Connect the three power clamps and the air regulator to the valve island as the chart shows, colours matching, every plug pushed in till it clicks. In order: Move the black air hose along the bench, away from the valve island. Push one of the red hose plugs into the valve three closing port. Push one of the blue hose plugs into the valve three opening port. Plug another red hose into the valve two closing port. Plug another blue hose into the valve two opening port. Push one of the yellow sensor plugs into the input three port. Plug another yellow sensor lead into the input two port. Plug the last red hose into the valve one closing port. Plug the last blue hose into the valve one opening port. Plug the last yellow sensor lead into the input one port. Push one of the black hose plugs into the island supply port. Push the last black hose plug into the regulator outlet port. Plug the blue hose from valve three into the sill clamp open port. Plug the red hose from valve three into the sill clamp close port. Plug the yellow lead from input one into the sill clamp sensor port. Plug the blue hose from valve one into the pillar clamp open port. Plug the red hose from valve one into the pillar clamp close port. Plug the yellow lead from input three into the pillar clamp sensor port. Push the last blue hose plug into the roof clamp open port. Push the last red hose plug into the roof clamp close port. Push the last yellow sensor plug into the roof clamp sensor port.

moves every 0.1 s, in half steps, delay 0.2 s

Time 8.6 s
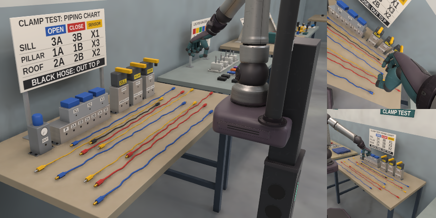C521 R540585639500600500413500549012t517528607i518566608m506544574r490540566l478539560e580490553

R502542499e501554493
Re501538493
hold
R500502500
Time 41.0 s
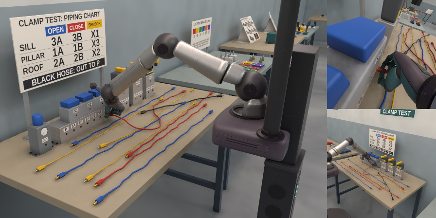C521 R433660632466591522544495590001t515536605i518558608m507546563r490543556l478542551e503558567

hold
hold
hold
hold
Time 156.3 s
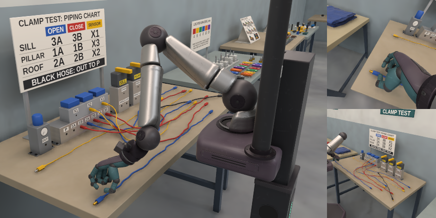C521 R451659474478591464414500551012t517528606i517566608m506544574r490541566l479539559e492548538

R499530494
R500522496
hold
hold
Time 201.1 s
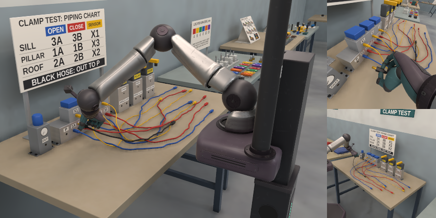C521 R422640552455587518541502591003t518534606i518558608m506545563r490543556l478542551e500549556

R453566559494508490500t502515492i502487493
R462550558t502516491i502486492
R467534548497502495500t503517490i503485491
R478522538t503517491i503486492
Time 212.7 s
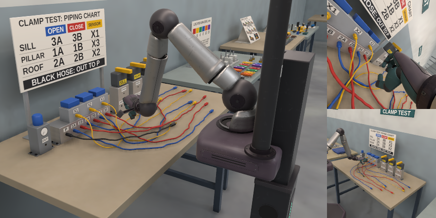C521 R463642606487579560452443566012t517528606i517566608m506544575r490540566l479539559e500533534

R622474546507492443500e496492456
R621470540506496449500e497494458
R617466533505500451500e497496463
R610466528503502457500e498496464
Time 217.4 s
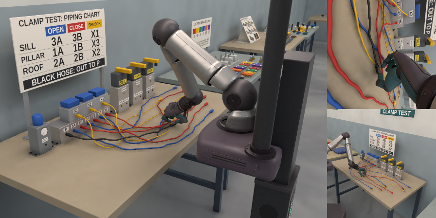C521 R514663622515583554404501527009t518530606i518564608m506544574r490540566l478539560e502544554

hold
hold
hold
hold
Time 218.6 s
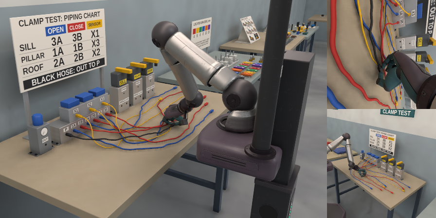C521 R514665622515583553404500526003t518534606i518560607m506544574r490540565l479539559e501546556

Rt502519488i504482489m500500497r500500497
Rt502520488m500500497r500500497l500500498
Rm500500497r500500497l500500498
hold
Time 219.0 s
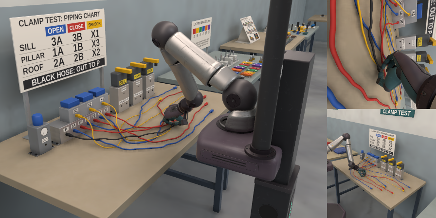C521 R514665622515583554404500526002t518534607i518559608m507544569r490540561l479539556e501546556

Rm500500497r500501497l500501498
R503494501
R504488500500502500500t503519488i504483489m500500497l500501498
R509488500500508500500t502518489m500501498r499501499
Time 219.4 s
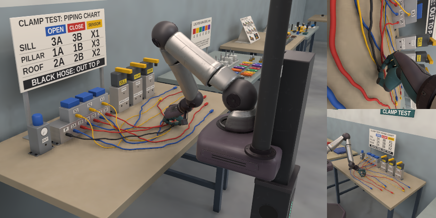C521 R514665622515583553404500526002t518534607i518559608m507544566r491540558l479539553e501546556

R514490497500516500500l500501499
R520494495500526500500i504483490r499501499
R524496493500530500500r500502499l500501499
R526498492500532500500
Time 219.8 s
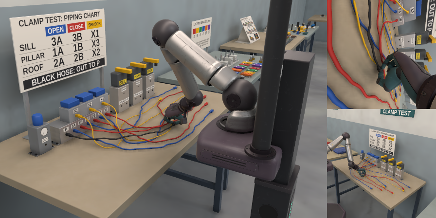C521 R515663622517583553405501530003t518534607i518558608m507545563r490542557l479541552e502544555

R524500493500528500500e483504478
R520504495500524500500
R516506496500518500500
R511510499
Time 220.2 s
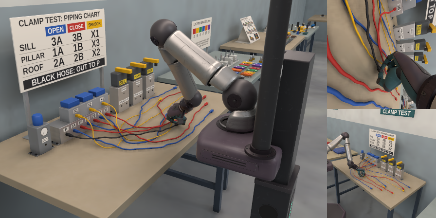C521 R519663621526583549412500547003t517534607i518558608m507545563r490543556l478542551e500544551

R506512499
hold
hold
hold
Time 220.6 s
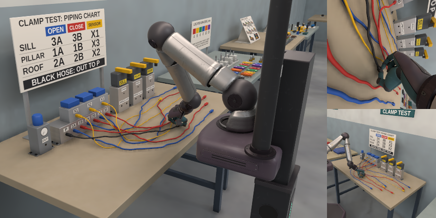C521 R521665621530583547415500553003t517534607i518558608m507545563r490543556l478542551e498546550

Rt502514492i503488493
Rt501505498i501495498
Rt500499500i499501500
Rt501496501i497503500
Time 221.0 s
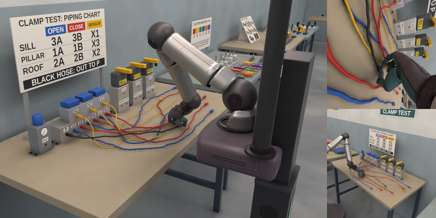C521 R521664621530583547415500553002t517534607i520558608m507545563r490543556l478542551e498546550

Rt500494501i499505500
Rt500492501i498508499m500499505r500498504l500499504
Rt500495500m500498507l500499503
Rt500499499i499503500m500498508r500498507l501498505
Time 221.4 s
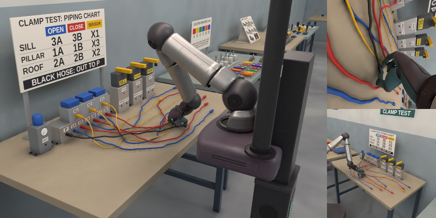C521 R521665621530583547415501553009t517530607i519562608m507545563r490543556l478542551e498546550

Rm500500506r500500504l500500503
Ri500499500r500500504l500500503
Rm500501502l500500502
Rr500500502
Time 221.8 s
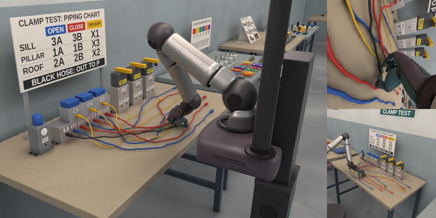C521 R521665621530583547415501553013t517527607i517567608m507543572r490541563l478540556e498546550

Rr500500502l500500501
Rl500500501
Rr500499501
hold
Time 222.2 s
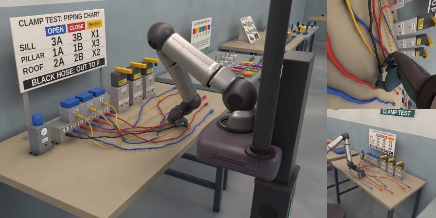C521 R521665621530583547415501553013t517527606i517567608m507544574r490541566l478540558e498546550

Rm500500501l501500501
hold
Rl501499501
R502500499502502499500
R500500500503504498500
R499500498504510495500
R496500497508516493500
R495500496512524489500
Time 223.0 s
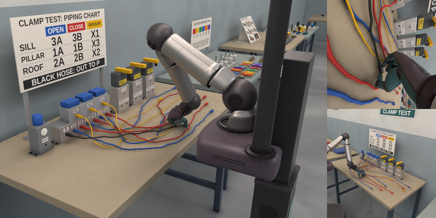C521 R521665621530583547415501553013t517527606i517567608m507544574r490540566l479539560e497547550

R493502495516530484500
R493500495520534482500
R492500493520532482500
R493500495517530486500
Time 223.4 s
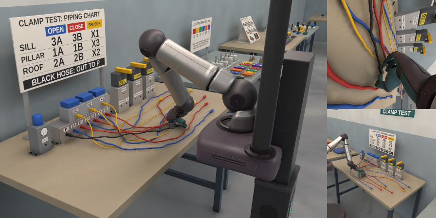C521 R521665620542577547424502565013t517527606i517567608m507544574r490540566l479539560e491551541

R493500495514524488500
R495502498511518491500
R496506497
R500508500
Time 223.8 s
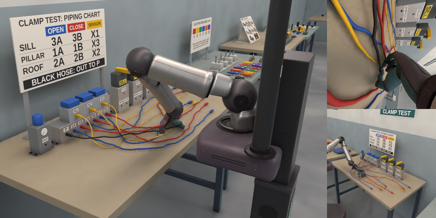C521 R520665619556569546435501576013t517527606i517567608m507544574r490540566l479539560e481564523

R503506501502502499500
hold
hold
hold
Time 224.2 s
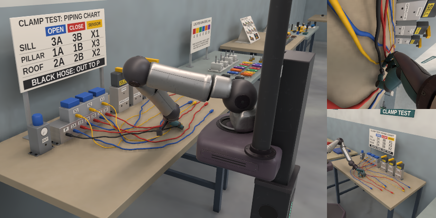C521 R519665619558567546438500578013t517527606i517567607m507544574r490540566l479539560e479570517

Rt501505500i501495500
hold
hold
Ri501495500
hold
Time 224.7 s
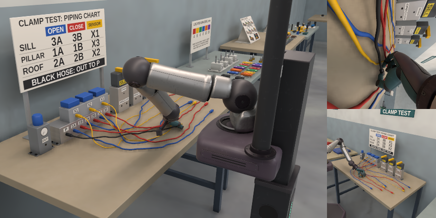C521 R519665619558567546438500578008t517530606i518564608m507544574r490540566l479539560e479570516

Rt500498500i500495500
Rt500496500i500495500
hold
Ri500495500
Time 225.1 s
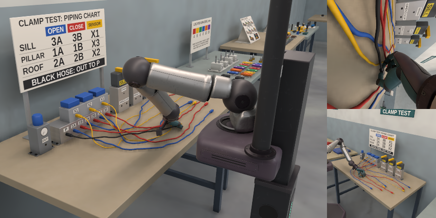C521 R519665620558567546438500578005t517532606i518562608m507544574r490540566l479539560e479570516

Ri500495500
R505506497i501495500
Ri501494500
hold
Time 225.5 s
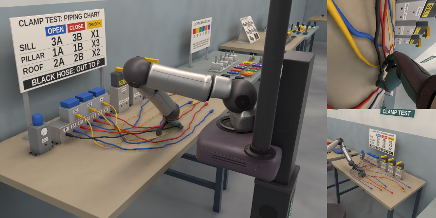C521 R519665620558567546438500578008t517529606i518559608m507544574r490540566l479539560e479570516

Ri501494499
Ri501494499
Rt501507498i502493496m500500499r500500499l500500499
Rt502515494i503487491m500500497r500500497l500500497
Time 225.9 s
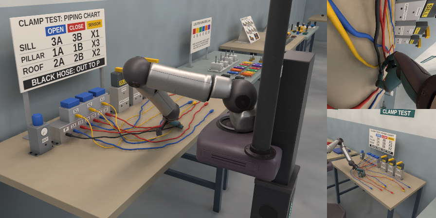C521 R519665620558567546438499578006t517528606i519556609m507544574r490540566l479539560e479570516

Rt502521490i504481486
Rm500500497r500500497l501500497
Rt502520488i505479485m500500497r500500497l501501497
Ri505478485m500500497r500500497
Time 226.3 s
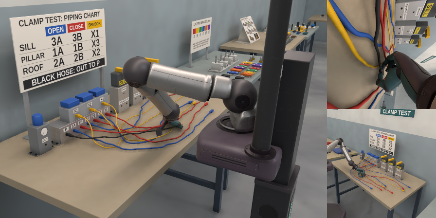C521 R519665619558567546438500578003t518532607i519556609m507544572r490540564l479539557e479570516

Rm500500497r500500497l500500498
Rm500500497r500500497l500500498
hold
Rt502520489m500500498l500500498
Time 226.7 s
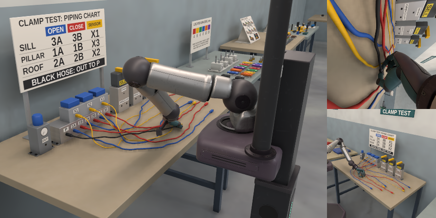C521 R519665619558567546438500578003t517532607i518556609m507544568r490540560l479540554e479570516

R505506502t502515492i504484489m500500501r500500501l500500501
Rt501505498i501497496m500499504r500500504
R505504502t500497499i499507498m499500507r499502506l500500504
Rt500496499i499509498r499501505l500499504
Rt500495500i499509499
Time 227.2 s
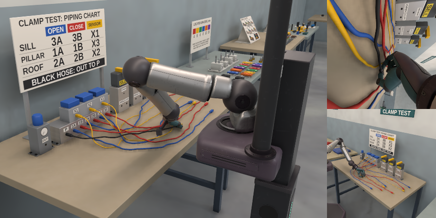C521 R519665619558567546438500578002t517533607i518557609m507543568r491540560l479540553e479570516

Ri499507500m500500502r500500502l500500502
R503500501500502500500r500500502l501500502
R504500503500504500500
R506500506500506500500i500500501
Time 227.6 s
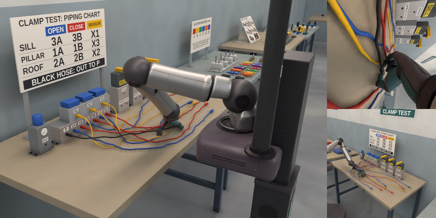C521 R519665619558567546438500578012t517528606i517567607m506544573r490541565l478539557e479570516

R507500508500506500500t501499501i500498501l500500501
R506502506500506500500i500497501
R505504504t500501500i500498499
R505506502t501508498i501494497m500500498r500500498l500501498
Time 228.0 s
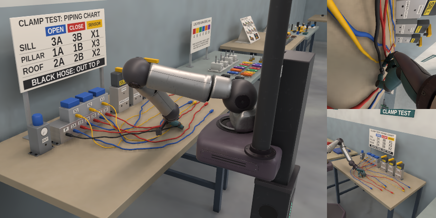C521 R520665620560567545440500580013t517528606i517568608m506543574r490541566l479539559e479571516

Rt501513495i502490495m500500497r500500497l501500497
Ri502490496m500500497l501500497
Rt501506498i501494498m500500497r500500497l501501497
Rt500501500i500498500m500500497r500500497l501500498
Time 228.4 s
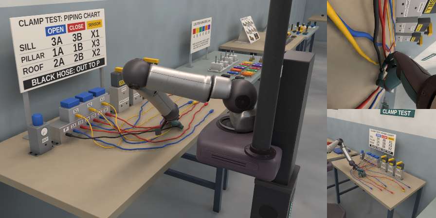C521 R520666620560567544441500581007t517531605i518564606m506543573r490541565l479539558e479572516

Rt500497502i500501502m500500497r500500497l500500498
Rt500502500i500496500m500500497r500500497l500500498
Rt502509496i502489496
Rt502517491i503483491m500501498r500501498l500501499
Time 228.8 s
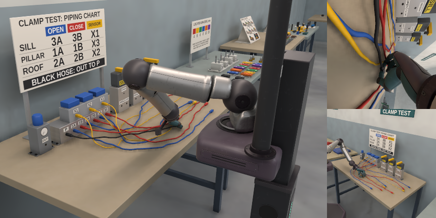C521 R520666620560567544441500581002t517535604i518562606m506543568r490540561l479539555e479572516

R504504500t502517491m500501498r500501498l500501499
Ri503483491m500501498r500501498l500501499
Rm500501498r500501498l500501498
Ri502482490m500501498
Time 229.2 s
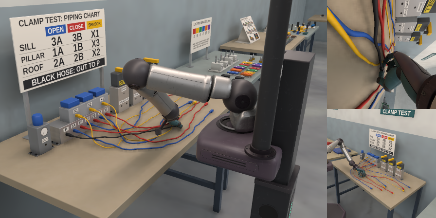C521 R520665621560567544441499581001t518537605i520562607m506544566r490541559l479540553e479572516

Rt503517490r500501498
hold
hold
R504496500
R504482500t502516490i503483490
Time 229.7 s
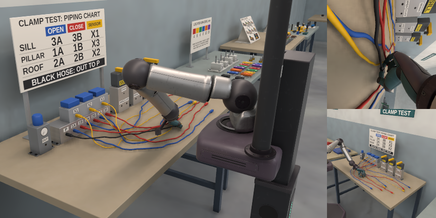C521 R520665620560567544441500581002t517537605i518562607m506545563r490542556l478541551e479572516

R502460499503498496500
R494438494504494495500
R475424484508484491500t501512493i499487493m500500499r499501499l500501500
R456420474512474489500t501507497i498492496l500501499
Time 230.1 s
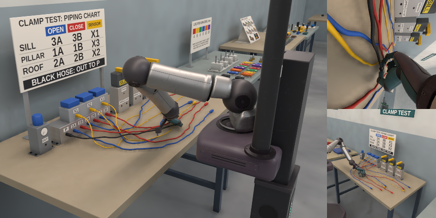C521 R520662620561566544441500581001t518537605i522561608m506545563r490542556l478541551e479570515

R440426467514466488500t501506497i499493496
R430432461515460487500
R426438459516456488500l500500501
R424442458518454487500
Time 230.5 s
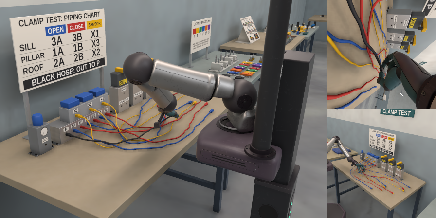C521 R512649616557559557430499571002t517536606i519561608m506545562r489543555l478542550e481564504

R425442457518456487500
R425442460517456486500i501493497
R425442460515456487500
R425442460515454487500
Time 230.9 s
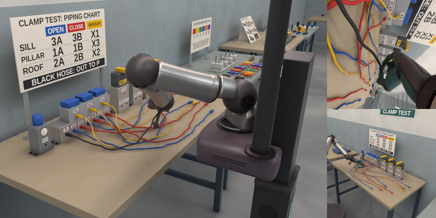C521 R499639610544549575414499551002t517536606i519561608m506545562r489543555l477542551e485562489

R425444457516454488500
R425448453516454488500t501508496i501491496m500500501
R423458440513454490500t501507496i501492496
R423472429509454492500i501493497
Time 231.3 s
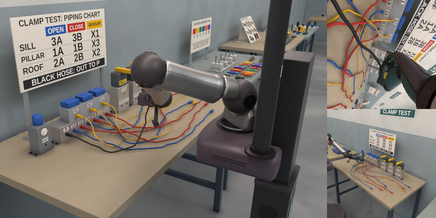C521 R487630605529540587405502531002t517536606i519561608m506545562r489543555l477542551e490559479

R424486414504452495500
R425498404503450496500
R426506397501450497500
R425508395499450498500t501508496i501491496
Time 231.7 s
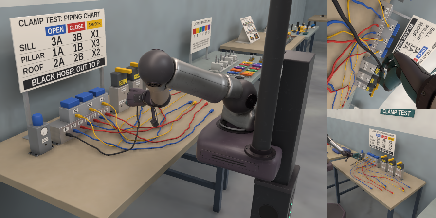C521 R471625592504533594400506502002t517536606i519561608m506545563r489543555l477542551e495555471

R425508395498450497500t501510495i501490495
R425508395498450497500t501508495i501491495
R425508395498450497500t502510494i502490494
R424506394497450499500t502512493i502488493e520490482
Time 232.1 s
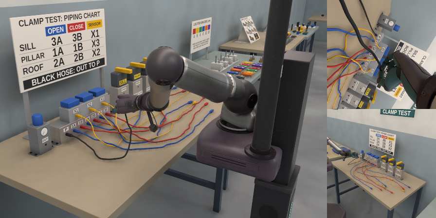C521 R458626575478533592404508474002t517536606i518561608m506545563r489543555l477542551e501552466

R425508395499450498500t502514492i502487492e515494487
R425508395499450498500t502515491i502486491e512496489
R423510396498450497500t502516491i503485491e505496497
R420514403495452496500e497496506
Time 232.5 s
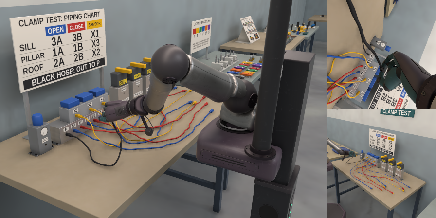C521 R444627557454534582415509448002t517536606i518561608m506545563r489543555l477542551e504550463

R412530421491456489500e480500525
R402548445486462483500e458508549
R396564474482470476500e442516569
R392576492479476471500e432524584
